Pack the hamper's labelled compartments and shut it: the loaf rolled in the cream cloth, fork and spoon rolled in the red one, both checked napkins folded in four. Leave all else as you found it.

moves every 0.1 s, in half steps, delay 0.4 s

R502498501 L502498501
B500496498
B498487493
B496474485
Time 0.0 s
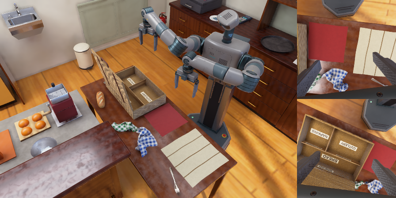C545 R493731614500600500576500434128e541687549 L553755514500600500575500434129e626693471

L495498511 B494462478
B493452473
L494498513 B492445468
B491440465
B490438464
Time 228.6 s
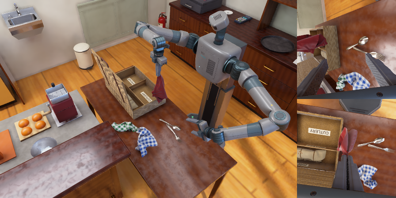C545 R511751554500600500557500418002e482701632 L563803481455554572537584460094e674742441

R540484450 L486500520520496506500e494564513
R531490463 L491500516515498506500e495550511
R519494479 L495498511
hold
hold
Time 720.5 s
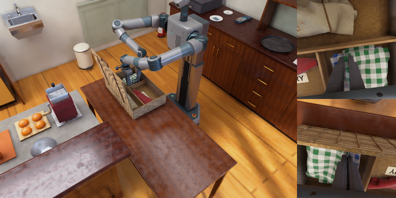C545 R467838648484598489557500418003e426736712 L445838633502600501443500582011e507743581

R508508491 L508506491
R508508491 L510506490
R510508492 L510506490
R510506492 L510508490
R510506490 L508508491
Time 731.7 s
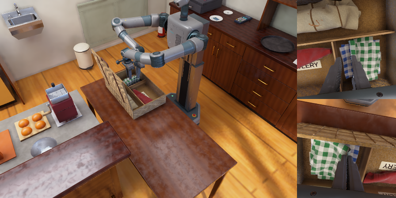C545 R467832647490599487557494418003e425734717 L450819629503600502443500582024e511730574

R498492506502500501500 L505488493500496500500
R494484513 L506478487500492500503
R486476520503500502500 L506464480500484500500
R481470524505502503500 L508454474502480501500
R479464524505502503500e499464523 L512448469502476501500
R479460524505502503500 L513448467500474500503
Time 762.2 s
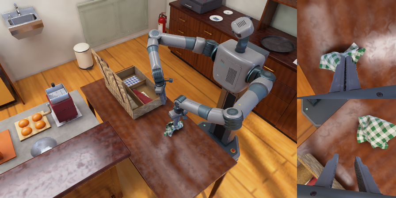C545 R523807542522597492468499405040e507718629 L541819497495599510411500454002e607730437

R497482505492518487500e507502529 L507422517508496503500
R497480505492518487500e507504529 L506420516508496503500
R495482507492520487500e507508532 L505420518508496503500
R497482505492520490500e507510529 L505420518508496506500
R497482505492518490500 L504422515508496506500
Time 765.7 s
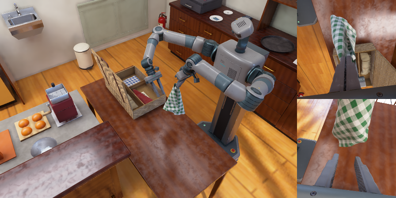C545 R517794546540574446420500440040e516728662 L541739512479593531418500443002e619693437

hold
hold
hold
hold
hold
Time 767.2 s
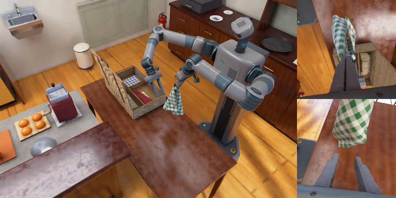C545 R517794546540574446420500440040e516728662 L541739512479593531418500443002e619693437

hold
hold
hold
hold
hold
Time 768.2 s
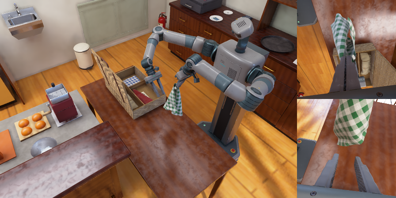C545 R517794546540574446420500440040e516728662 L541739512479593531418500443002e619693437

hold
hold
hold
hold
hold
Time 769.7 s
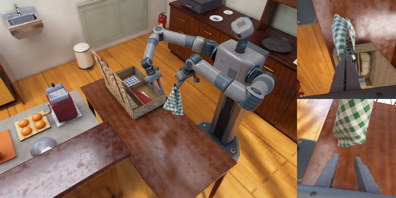C545 R517794546540574446420500440040e516728662 L541739512479593531418500443002e619693437

R499496494498494499500 L504498501496532499500
R499496494498492499500 L504498501496534499500
R499496494 L506498499496536499500
R499496494500492500500 L507498500496536499500
R499496494500492500500 L507498500496536499500
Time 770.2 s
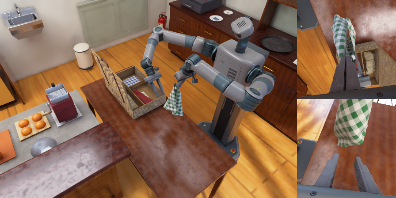C545 R517794545541574447421500439040e516728661 L541739512482593532412499453002e617694438

R500496493498492499500 L507498500496534499500
R500498493498494499500 L507498500496534499500
R500498493498494499500 L507498500496534499500
R499496494498494499500 L507498500496536499500
R497496493498494499500 L508498498496536499500
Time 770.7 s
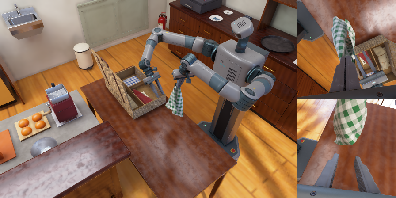C545 R516793544545573448425500434040e514729658 L541739512492594532403499477002e613696440

R499496494498492499500 L507498500496536499500
R498496492498492499500 L506498499496534499500
R498496492500492500500 L506498499494534501500
R498496492500494500500 L506498499496536502500
R497496493500494500500 L507498500496536502500
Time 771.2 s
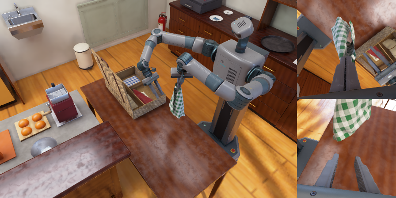C545 R515793543548572450428500431040e513729655 L542739512500595530400499503002e608698444

R497496493498494499500 L507500500496536502500
R498496492498492499500 L506500502496534502500
R497496491498494499500 L506498502496534502500
R498496492498492499500 L507498500496534502500e489488519
R498496492 L507498500496536502500e494476520
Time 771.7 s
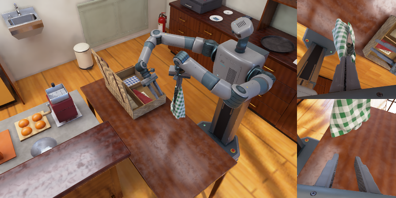C545 R514793541551571452432500427040e512730651 L542739512507596526404499529002e605698448

R498496492498492499500 L507498500496536502500
R498496492 L507498500496536502500e494474523
R497496493498492499500 L506498499495534504500e495476521
R497496493 L504498498495534504500
R498496492500494500500 L504496501498534503500e496480519
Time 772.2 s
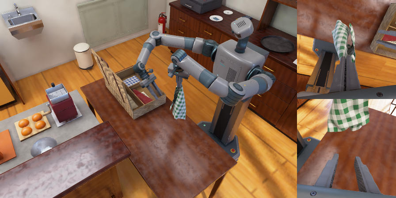C545 R512793540554570454436500424040e510730648 L543739512512597521415499553002e602697451

R500496493500494500500 L504498501498536503500e498476520
R500496493498492499500 L506498499498536503500
R500496493499494497500 L506498499498534503500
R500496493499494497500 L504498498498534503500
R498496492498494499500 L503498499499534504500e494492513
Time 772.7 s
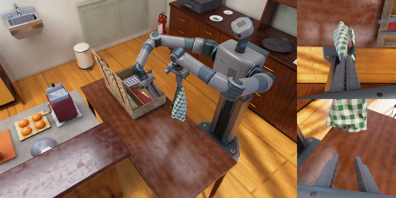C545 R511792538557569456439500421040e509731644 L543739512515598514431500573002e602692455

R498496492500494500500 L503498499499536504500e499482516
R500496493500494500500e496496478 L504498501498536503500
R500494493498494499500 L506498502498536503500
R500494493498494499500 L504498501498534503500
R500496493498494499500 L504498498501534503500e496492509
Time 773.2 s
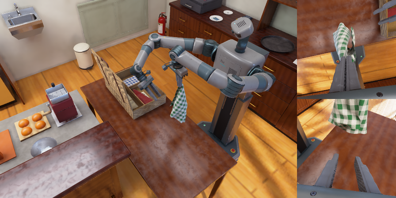C545 R510792537560568459443500418040e508731640 L543739512515598509453500588002e601689458

R500498493500494500500 L504498498501534503500e502480511
L504498498499530502500
R502496497500496500500 L504498501498522503500
L503498499499512502500
R503498499 L503498499
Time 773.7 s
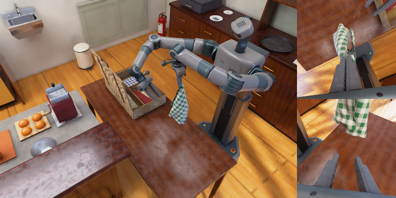C545 R510791535563567461447500415040e507731636 L543739512515599504477500597002e601686460

hold
hold
hold
hold
hold
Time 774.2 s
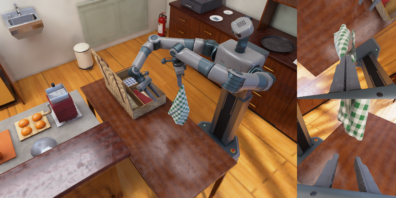C545 R509791535564567462449500414040e507731634 L543739512514599501492500600002e602684461

L506498499
hold
hold
hold
hold
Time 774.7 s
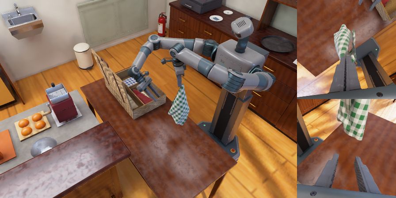C545 R510791535564567462449500414040e507731634 L543739512514599501492500600002e602684461

hold
hold
hold
hold
hold
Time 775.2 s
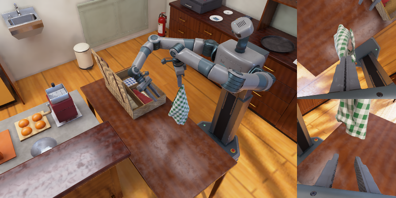C545 R509791534564567462449500414040e507731634 L544739512514599501492500600002e602684461

hold
hold
hold
hold
hold
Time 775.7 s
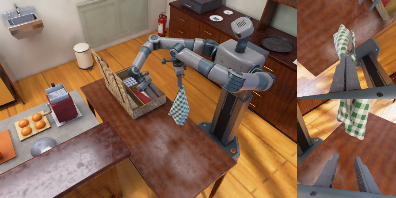C545 R509791534564567462449500414040e507731634 L543739512514599501492500600002e602684461

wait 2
R507496500498502499500 L503500499500506500500
R509494501499504497500 L501498498501514503500
R514492505498506496500 L499498497501522503500
R517492504496508495500 L501498496501526503500
R519490504496510495500 L499498494501528503500
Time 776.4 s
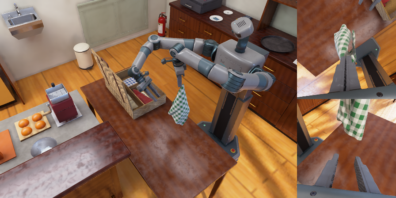C545 R509791534564567462449500414040e507731634 L543739512514599501492500600002e602684461

R519490504495510494497 L498498496501530503500e497498508
R519490504496510495500 L498498496501532503500
R518490505495510494500 L498498496499532502500
R518490505496510495500 L499498494499532502500
R519490504495510494500 L497498493501530503500e498494506
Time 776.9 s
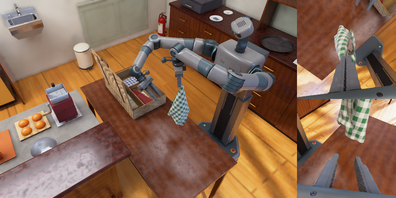C545 R512790535564564458445500416040e508732638 L543739511513599499506500600002e601685461

R519490504497510493500 L497498493501530503500
R519490504497510493500 L497498493501530503500
R519490504496510495500 L498498496501532503500
R518490503495510494497 L498498496502532501500
R519488501495510494500 L496498495502530501500
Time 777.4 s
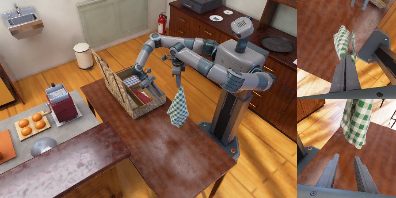C545 R515788536563560451439499421037e509733645 L541739511511599497529500596002e601684462

R519488501495510494496 L496500495502530501500
R519488501493510495500 L496498495501530503500e499496504
R520488502493510495500 L499498494501532503500e505486506
R519488501493510495500 L499496494501532503500
R522488500495510494500 L498498496502530501500
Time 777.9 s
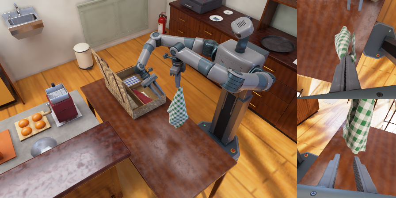C545 R518787537562556445433500425034e511734651 L540739510509600495550500586002e601684461

R520488499495510494497 L496498495502530501500
R518488498495510494500 L495500494502530501500
R516490499496508495500 L497500493502526501500
R512492501497506498500 L501498496501518503500
L504498498501510503500
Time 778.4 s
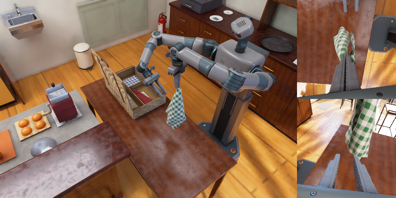C545 R522785537560551438428499431033e514735657 L539739509506600494569500573002e602683461

R507496500
L503498499500502500500
hold
L503498499
hold
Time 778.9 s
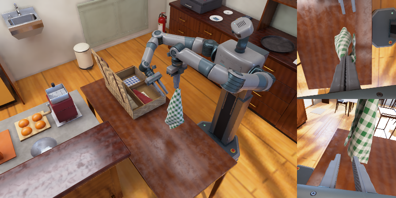C545 R524783537557547433424500435030e516736661 L537739508504600494580500560002e602684460

hold
hold
hold
hold
hold
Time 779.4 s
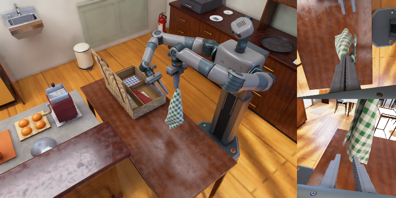C545 R524783537557547433424500435030e516736661 L537739508504600494580500560002e602685461

hold
hold
hold
hold
hold
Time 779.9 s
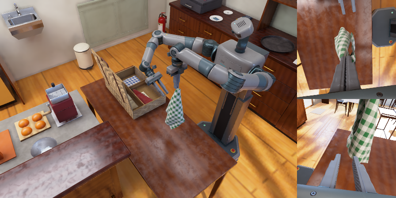C545 R524783537557547433424500435030e516736661 L537739508504600494580500560002e602685461

hold
hold
hold
hold
hold
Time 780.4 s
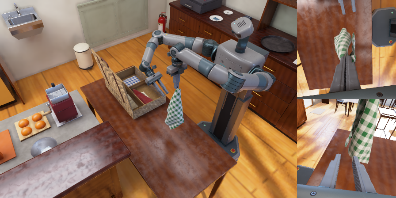C545 R524783537557547433424500435030e516736661 L537739508504600494580500560002e602685461

hold
R511498495
R517498490498500499497
R526500484
R532502478497502498500
R536504476
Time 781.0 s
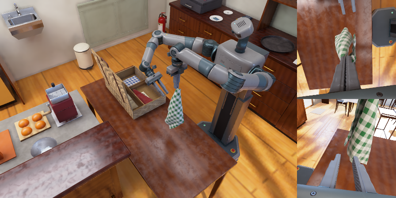C545 R524783537557547433424500435030e516736661 L537739508504600494580500560002e602685461

R535504473497502498500e493502485
R535504473497502498500
R534504472497502498497
R534506472
R534508472498502499500
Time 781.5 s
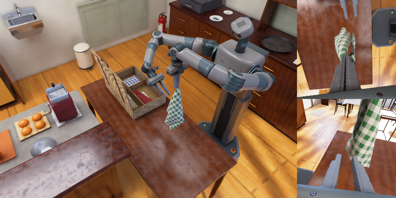C545 R529784534557546432424500435027e515737660 L537739508504600494580500560002e602685461

R531510473498502499500e494526481
R531510473498504499500
R525510478
R520506482
R512502489
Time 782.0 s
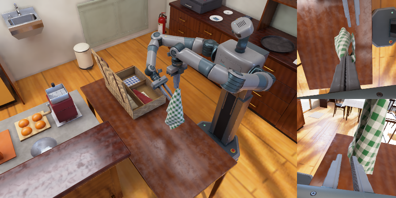C545 R536785528557543430423500436024e514738656 L537739508504600494580500560002e602684460

hold
hold
hold
R505500496
R506502492500502500500
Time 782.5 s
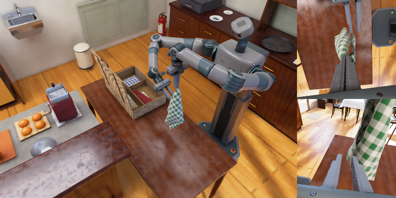C545 R540787523556542429422500438024e513741654 L537739508504600494580500560002e602684460

R507506486
R510508482500504500500
R512508482
R515508481
R517508483
R517510483
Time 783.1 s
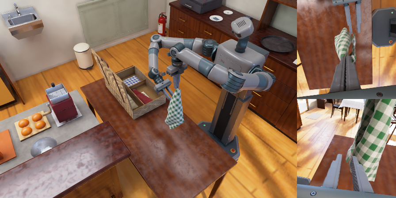C545 R540788522556542429421500438024e513741653 L537739508504600494580500560002e602684460

R515508481
R515508481
R513506485
R512504489
hold
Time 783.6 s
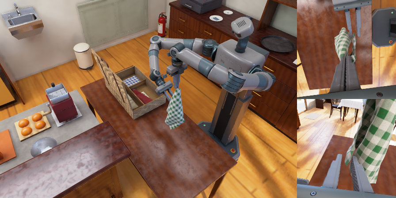C545 R543790518555542428421500439024e511742650 L537739508504600494580500560002e602684460

hold
hold
R503498499
hold
R503498499500500500476
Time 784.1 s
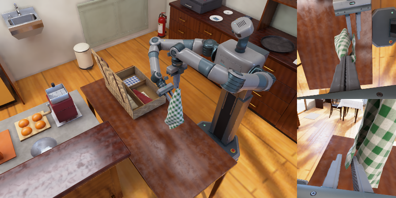C545 R545792516555542428421500439024e511743647 L537739508504600494580500560002e602684460

hold
hold
hold
hold
hold
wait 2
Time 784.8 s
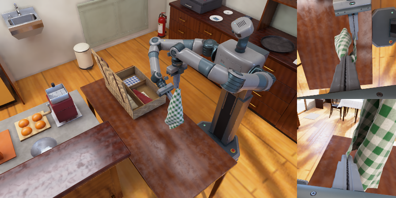C545 R545792516555542428421500439002e511743647 L537739508504600494580500560002e602684461

hold
hold
hold
hold
hold
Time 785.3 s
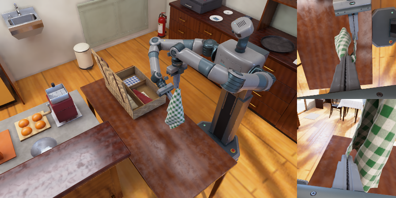C545 R545792516555542428421500439002e511743647 L537739508504600494580500560002e602684460

hold
R503496499502500501500 L506498499500494500500
R502494501503500502500 L507498497500486500500
R501490503505500503500 L508498496500474500500
R501488503505500503500 L509498494500466500500
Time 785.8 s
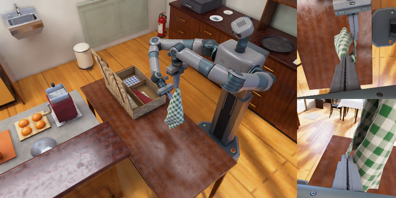C545 R545792516555542428421500439002e511743647 L537739508504600494580500560002e602684460

R499486504507500505500 L509500494500462500500
R499484504505500506500 L508500491501460498500
R501484506505500506500 L510500492501460498500
R499484504505500506500 L510500492500460500500e507492500
R499484504507500505500 L510500492500460500500
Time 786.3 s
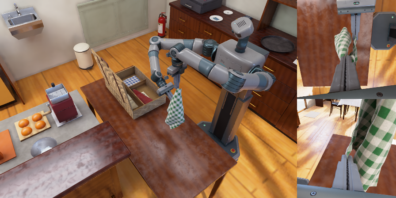C545 R545791516555544429421500439002e510741647 L538739507505600495572500569002e602684460

R499484504507500505500 L511500491498460499500
R501484506507500505500 L512500489498460499500
R502486504507502505500 L512502489500460500500
R502484504507502505500e499472494 L512504489500460500500
R501484503507500505500e498468496 L512502489501460498500
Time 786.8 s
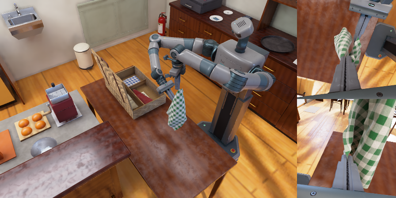C545 R544788517553549431421500439002e510736647 L539739506507600497549500587002e604682460

R499484504507500505500e499472494 L512502489501460498500
R499484504507500505500 L512502489500460500500
R501486506507500505500 L514504490500460500500
R499482504505500506500 L515502489498460499500
R501484506505500506500 L515504486498460499500
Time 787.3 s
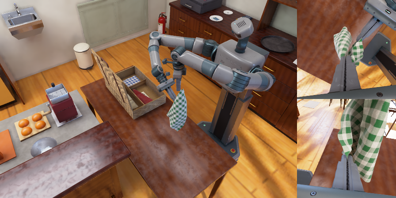C545 R543785518551554433420500440002e510730646 L541740504509600499521499598002e606681458

R501486506507500505500 L515504486498460499500
R502484504507502505500 L514504487501460498500
R501484503507500505500 L514504487501460498500
R501484503507500507500 L514504487500460500500
R501484506508500506500 L515504486500460500500e514490490
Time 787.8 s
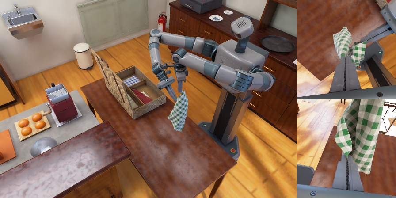C545 R542782519549559435420500440002e510725646 L543741501509600501491500600002e609679456

R501484506510502507500 L516504487500460500500
R500484507510502507500 L516504487501460498500
R501484506510502510500 L519506486501460498500
R501484506512502508500 L519506484503460499500
R501484506512502508500 L521508483503460499500
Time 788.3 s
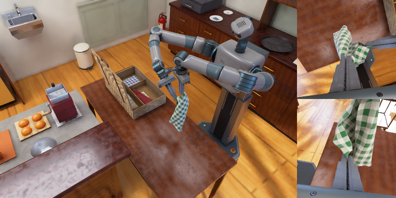C545 R542779520546564438420500440002e511720645 L545742499510599504462500592002e613678453

R503484507512502508500 L523508484503460499500
R503484507512500508500 L526508484501460498500
R503484509510500510500 L525510485501460498500
R503484509512500508500 L526510484501460498500
R503484509512502508500 L526512484503460499500
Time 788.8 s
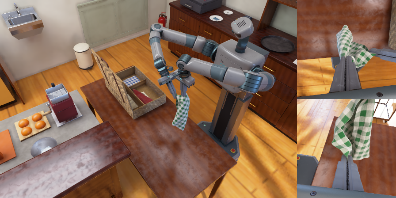C545 R541776522542571443419500441002e511712644 L548744496509599508436499577002e618676449

R503484507513502509500 L527510482503460499500
R503484507513502509500 L529512483503460499500
R503482507512502508500 L529512483501460498500
R502484508512502508500 L527512485501460498500
R502484508510502510500 L526512487501462498500e528490488
